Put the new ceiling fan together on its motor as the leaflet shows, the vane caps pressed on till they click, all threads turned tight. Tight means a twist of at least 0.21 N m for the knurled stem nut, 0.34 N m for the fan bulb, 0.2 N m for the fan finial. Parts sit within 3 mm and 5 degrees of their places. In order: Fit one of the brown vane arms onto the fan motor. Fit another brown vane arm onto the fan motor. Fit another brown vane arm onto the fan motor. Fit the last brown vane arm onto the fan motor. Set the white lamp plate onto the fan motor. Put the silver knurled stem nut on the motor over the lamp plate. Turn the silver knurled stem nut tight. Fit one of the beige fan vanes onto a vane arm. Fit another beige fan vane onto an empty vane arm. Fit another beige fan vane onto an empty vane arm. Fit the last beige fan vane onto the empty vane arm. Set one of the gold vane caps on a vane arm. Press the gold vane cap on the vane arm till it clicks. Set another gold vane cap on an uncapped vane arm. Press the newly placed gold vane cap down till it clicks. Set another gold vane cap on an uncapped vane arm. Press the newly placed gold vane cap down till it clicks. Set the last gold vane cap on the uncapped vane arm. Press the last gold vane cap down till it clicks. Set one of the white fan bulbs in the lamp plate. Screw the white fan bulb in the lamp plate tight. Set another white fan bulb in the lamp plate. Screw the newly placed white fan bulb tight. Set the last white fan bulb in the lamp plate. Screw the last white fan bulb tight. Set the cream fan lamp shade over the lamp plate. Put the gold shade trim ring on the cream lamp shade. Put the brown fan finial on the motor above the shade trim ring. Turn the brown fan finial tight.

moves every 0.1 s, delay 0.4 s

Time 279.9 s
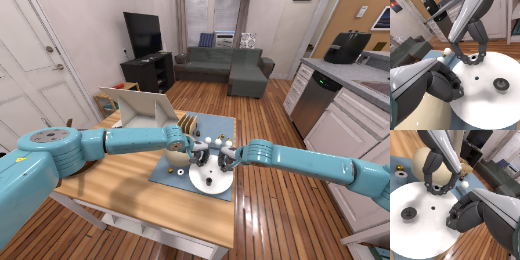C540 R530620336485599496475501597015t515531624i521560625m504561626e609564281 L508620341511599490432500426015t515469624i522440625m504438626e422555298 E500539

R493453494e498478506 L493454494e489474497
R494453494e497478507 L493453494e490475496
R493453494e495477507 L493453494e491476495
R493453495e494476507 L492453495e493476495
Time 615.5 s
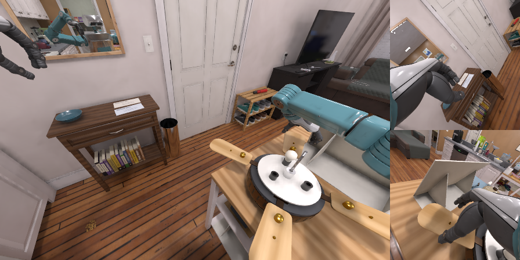C540 R612591357519594527582500443081t515499624i521595626m504595625e602546290 L403520332498594534505534406026t515474624i521432625m505432625e369524244 E500539

R521448488495489501500t500504500i500491500m500495500e513459483
R535462480494488501500t500503500i500496500m500497500e522466471
R547480473495489501500i500497500e531477463
R554493468495490501500t500501500i500498500e535493460
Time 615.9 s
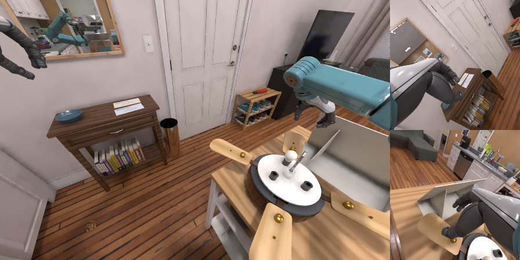C540 R613567357514596524589498455053t515513624i521582626m504580625e604530288 L403520332498594534505534406026t515474624i521432625m505432625e369524245 E500539

R557500467495491501500t500507499i500494499m500497499e534505461
R557501467495491501500t500501500i500500499m501500500e530509461
R556500467495490501500i500501500
R556499466495490501500
